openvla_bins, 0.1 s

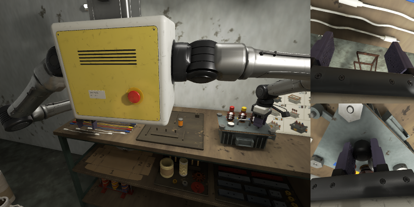R 551 103 824, 3 92 38, -82 25 -52, 30. L -444 148 1022, 4 92 38, 97 5 -22, 94. Base. Camera 573, -4 -92 -38

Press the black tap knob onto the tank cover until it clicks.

128 130 129 128 128 128 0 128 128 128 128 128 128 255 128 128 128
